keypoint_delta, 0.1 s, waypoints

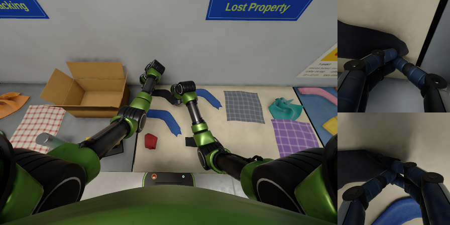R 54 777 493, 3 100 2, 62 0 -78, 0, tips 0 -5 146, 12 5 148, -12 5 147. L -140 775 595, 0 99 12, -100 0 -4, 0, tips 0 7 146, 12 -4 147, -12 -4 148. Base. Head 0 62. Camera 1621, 0 89 47, 100 0 0

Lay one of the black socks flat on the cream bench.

R500475500t500512494i500489495m500491496 L499475500502501501502500501t500487494i500509496m500512494 B500500500 E501500
